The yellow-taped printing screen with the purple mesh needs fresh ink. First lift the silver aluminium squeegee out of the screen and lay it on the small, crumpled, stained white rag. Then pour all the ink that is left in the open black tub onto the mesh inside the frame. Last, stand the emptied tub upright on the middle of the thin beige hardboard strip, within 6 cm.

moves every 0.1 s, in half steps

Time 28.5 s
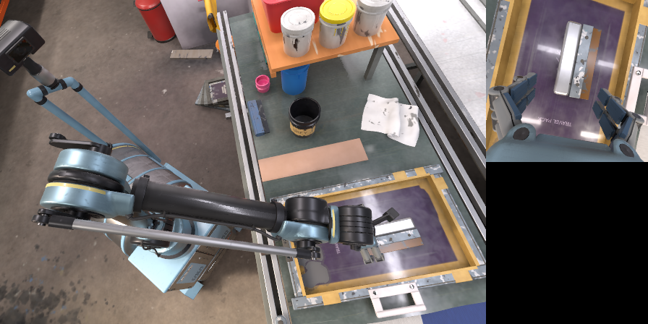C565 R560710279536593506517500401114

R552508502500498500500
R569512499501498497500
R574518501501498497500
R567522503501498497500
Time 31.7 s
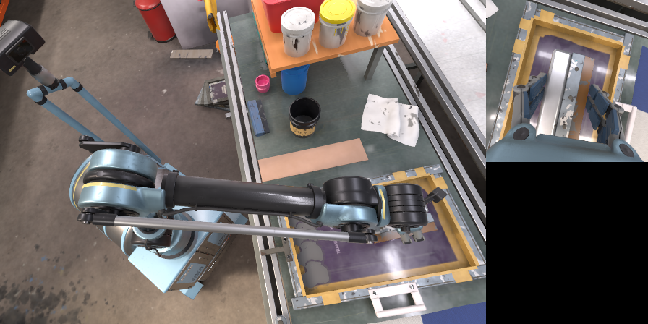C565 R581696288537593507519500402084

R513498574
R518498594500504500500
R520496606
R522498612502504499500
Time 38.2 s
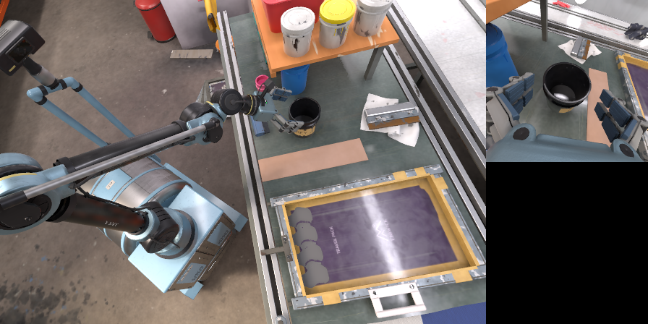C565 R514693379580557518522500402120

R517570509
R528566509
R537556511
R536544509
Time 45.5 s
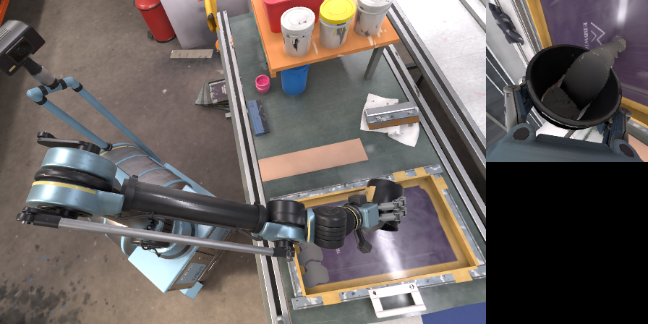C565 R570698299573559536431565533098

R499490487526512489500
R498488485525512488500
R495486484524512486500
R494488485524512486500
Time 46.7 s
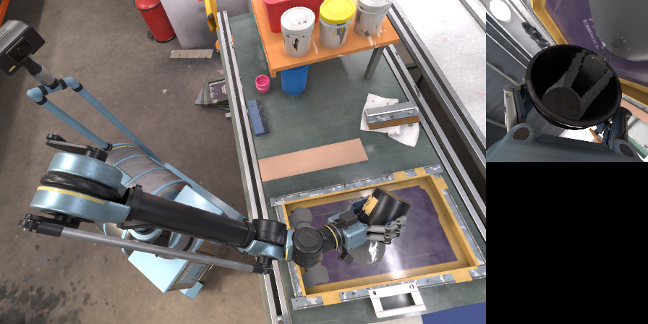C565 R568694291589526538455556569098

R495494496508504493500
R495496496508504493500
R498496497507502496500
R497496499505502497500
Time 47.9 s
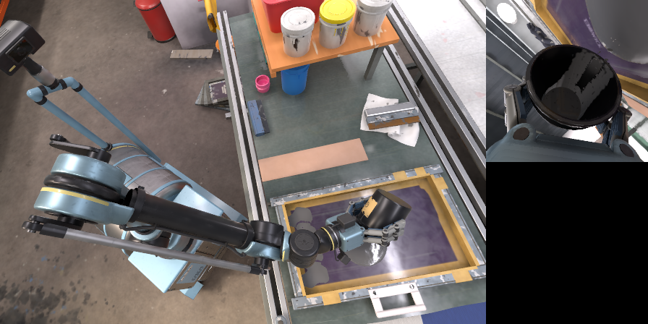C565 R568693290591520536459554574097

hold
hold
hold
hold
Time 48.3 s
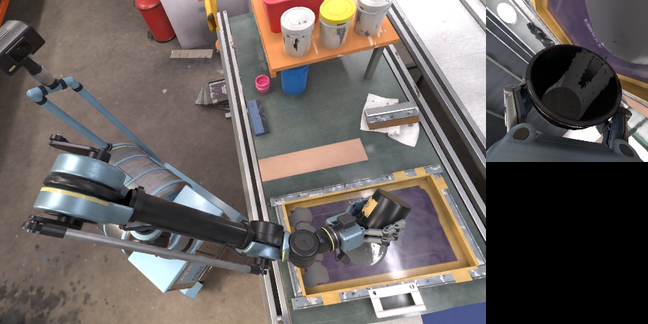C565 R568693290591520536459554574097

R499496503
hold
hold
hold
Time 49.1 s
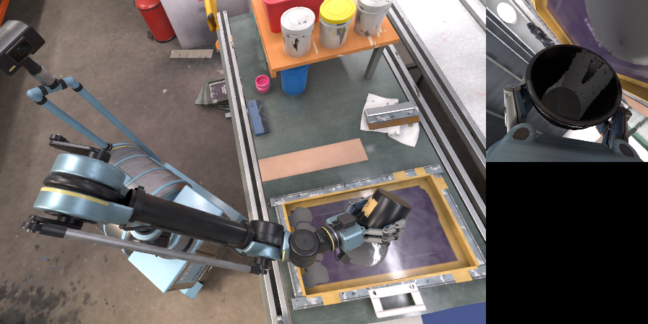C565 R568693290591520536459554574097

hold
hold
R500498504497498502500
R502500508490496506500
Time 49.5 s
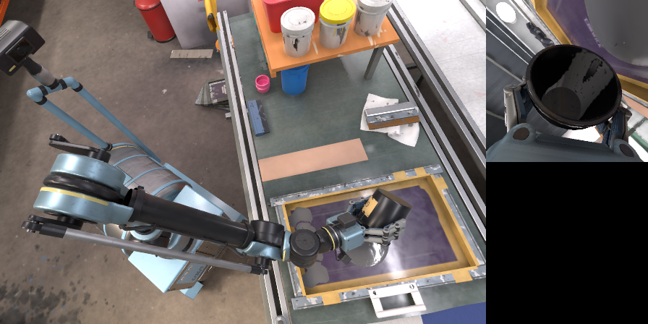C565 R568693290590521537458555572097

R504502514484492512500
R505502516479488515500
R507506519475486517500
R505508520471486517500
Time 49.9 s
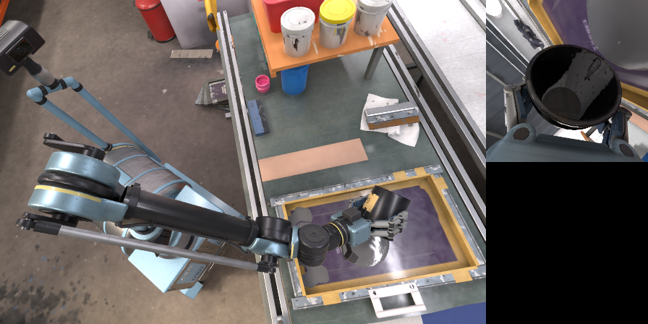C565 R569695293585535540447559561097

R503508521469486518500
R501508522468486516500
R501508522468486516500
R499506522467486515500
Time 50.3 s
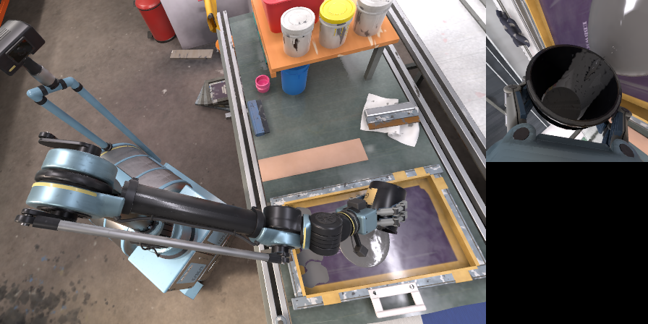C565 R570698298574556537433564538097

R498504520467484515500
R497500518468484512500
R495496519468484512500
R492492518468486512500
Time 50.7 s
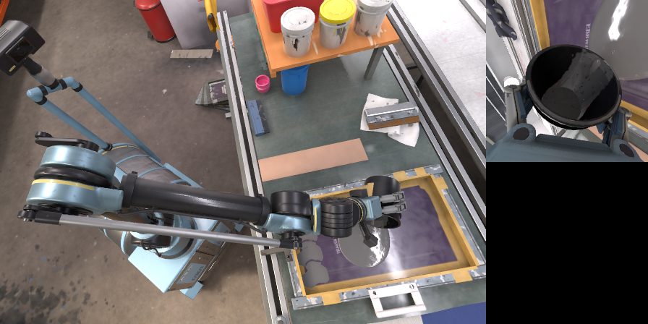C565 R570698301565570530424564514097

R493488516467486510500
R490484515466486508500
R486482520465484504500
R480482525466482501500
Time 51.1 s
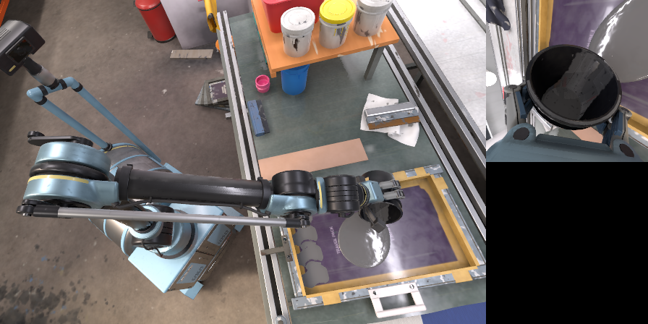C565 R568695305558579518421561489097

R472484532467480499500
R467484538469480495500
R462482543470480492500
R462482543469480490500
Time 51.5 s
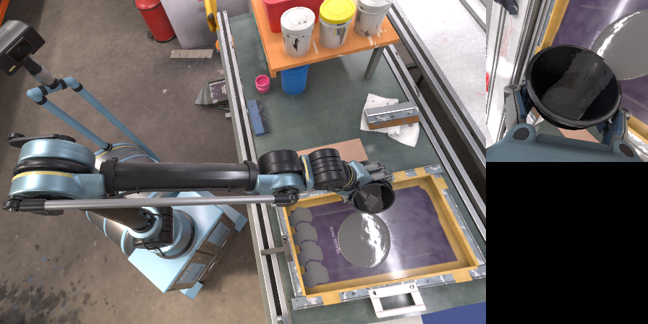C565 R561692312560580508427558464097

R461484544470478492500
R461486544470478492500
R463486544470478492500
R463486544470478492500
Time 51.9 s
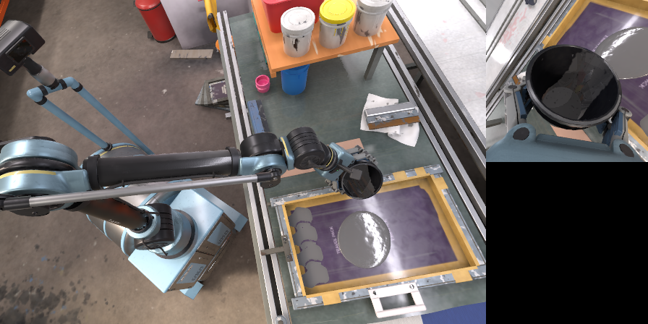C565 R553690321564577500438552441097

R462488543470478492500
R461490544470478492500
R461492544470478492500
R463494544470478492500
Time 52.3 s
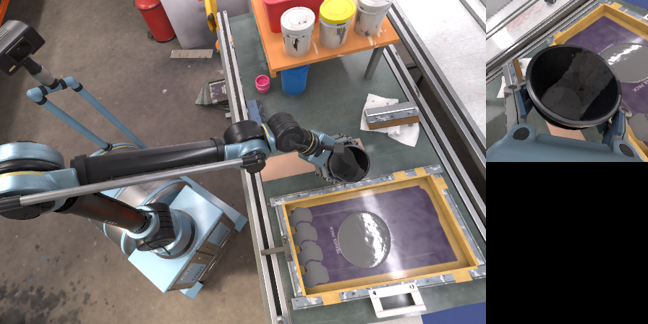C565 R545688329569572494452540422097

R462494543470478492500
R462496543470478492500
R461498544470478492500
R462498545470480492500
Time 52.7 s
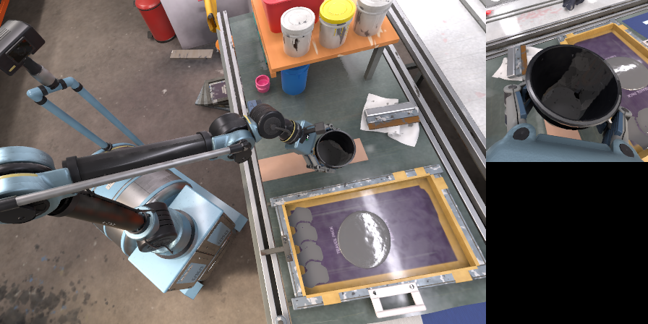C565 R539688337574567490466525410097

R462498545470480492500
R462504543470478492500
R467524538473480493500
R472544532478484494500
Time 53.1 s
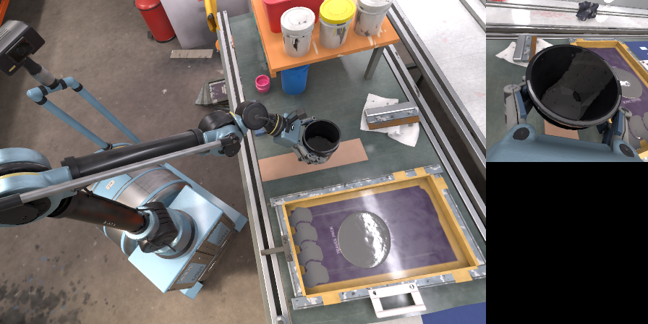C565 R531691346580559488482504402097

R483562522487490498500
R490570511494496501500
R498564504
R498550501
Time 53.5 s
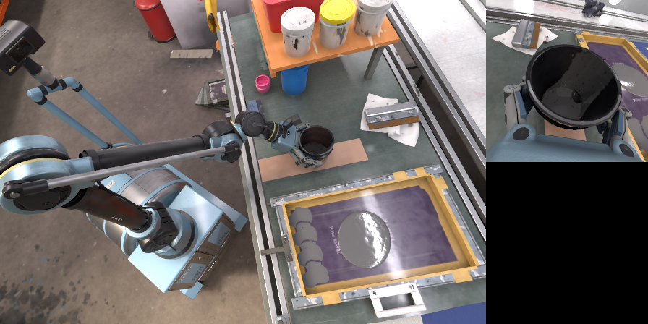C565 R529705348581557488485500401097

R498536501501500502500
R498522501
R498510501
hold
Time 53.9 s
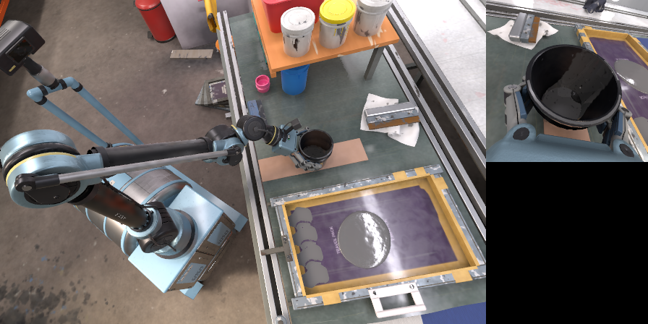C565 R529709347581558488485500401097

hold
R497498502500500500517
hold
hold
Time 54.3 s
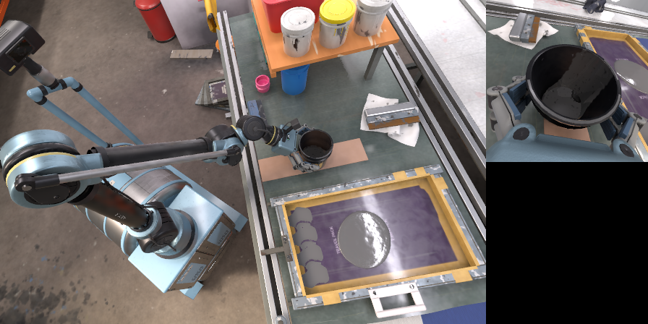C565 R529709347581558488485500401115

hold
R498498501500500500505
R489494504
R474486506
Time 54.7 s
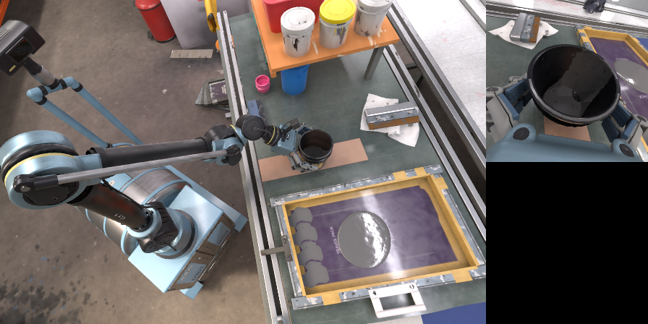C565 R528708348581558488485500401120

R452474509
R440462512499500503500
R432448514502500511500
R434436513503500517500
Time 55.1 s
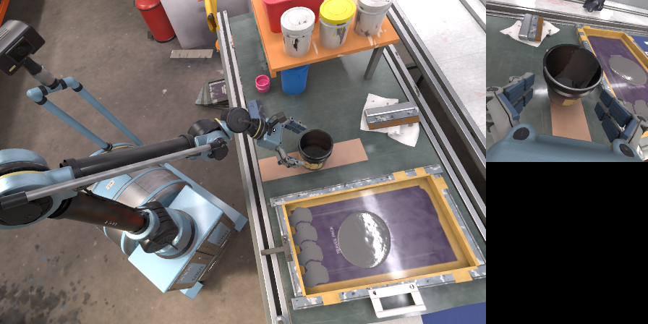C565 R518702349579560488485500401120

R439432510503500521500
R449436509503500521500
R463450508504500519500
R476464507503498512500
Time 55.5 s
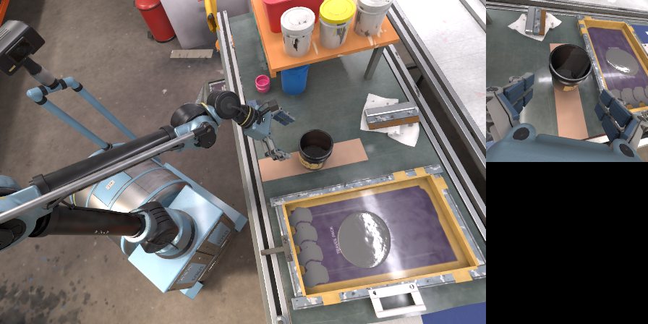C565 R506688351568572490485500401120

R487482505
R494492501499500503500
hold
R499498503
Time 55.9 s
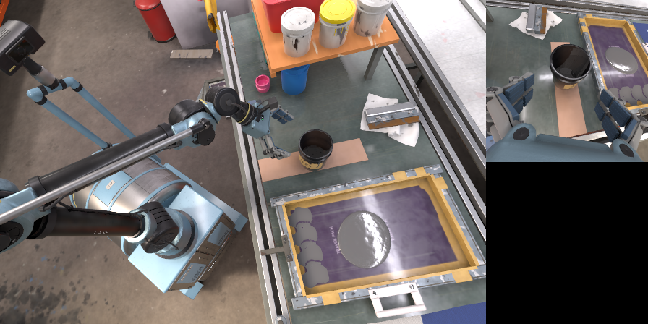C565 R506687351567574490485500401120

hold
hold
R497500502
hold
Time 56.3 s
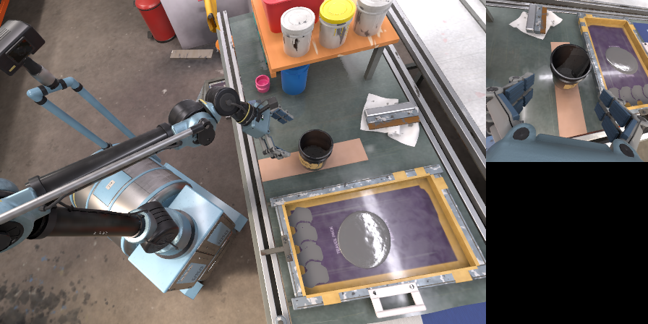C565 R506687351567574490485500401120

hold
R499500503
hold
hold
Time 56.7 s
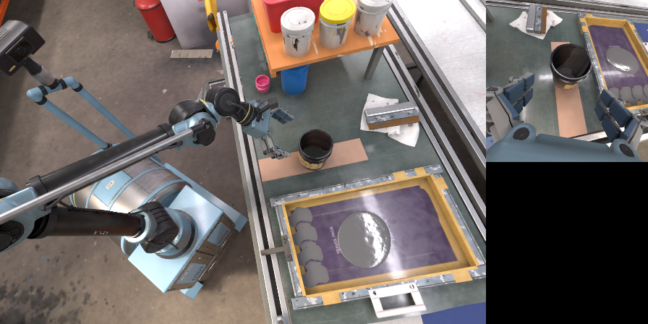C565 R506687351567574490485500401120

hold
hold
hold
hold
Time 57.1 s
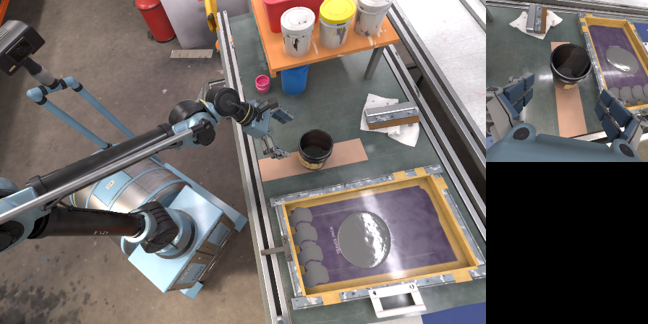C565 R506687351567574490485500401120

hold
hold
hold
hold
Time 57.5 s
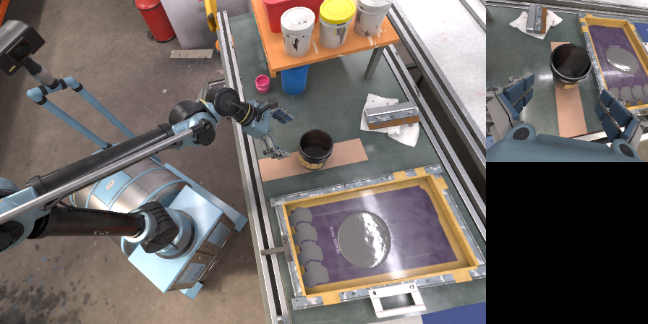C565 R506687351567574490485500401120

hold
hold
hold
hold
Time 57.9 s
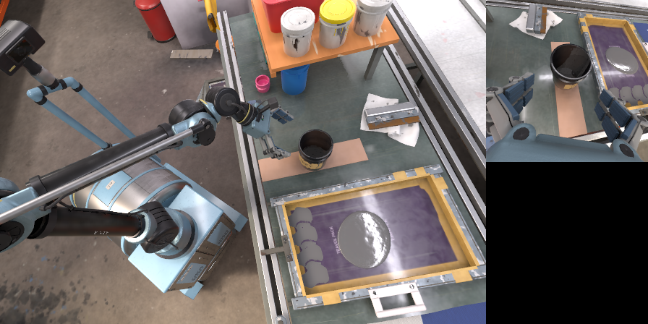C565 R506687351567574490485500401120

done
